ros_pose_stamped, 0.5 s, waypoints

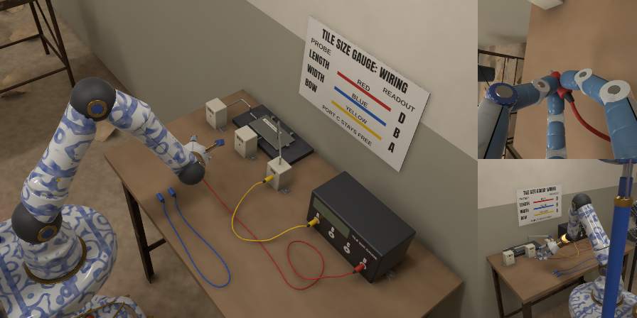R 557 80 87, 48 69 -54, -31 -45 -84, 6, tips 0 -7 145, 13 5 147, -12 5 147. Base. Camera 24 -820 1166, 42 53 -73, 80 -61 1
pose: {position: {x: 0.5567, y: 0.0799, z: 0.0866}, orientation: {x: -0.838, y: 0.264, z: -0.141, w: 0.456}}
gripper: {position: 0.0063}
thumb: {thumb_x: 0.0000, thumb_y: -0.0073, thumb_z: 0.1454}
index: {index_x: 0.0126, index_y: 0.0047, index_z: 0.1465}
middle: {middle_x: -0.0116, middle_y: 0.0048, middle_z: 0.1467}
base: {forward: 0.0000, left: 0.0000, turn_left: 0.000}

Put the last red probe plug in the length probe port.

pose: {position: {x: 0.5853, y: 0.1596, z: 0.0855}, orientation: {x: -0.726, y: 0.491, z: -0.264, w: 0.402}}
gripper: {position: 0.0000}
thumb: {thumb_x: 0.0000, thumb_y: -0.0044, thumb_z: 0.1440}
index: {index_x: -0.0003, index_y: 0.0027, index_z: 0.1405}
middle: {middle_x: 0.0013, middle_y: 0.0014, middle_z: 0.1405}
base: {forward: 0.0002, left: -0.0001, turn_left: 0.000}
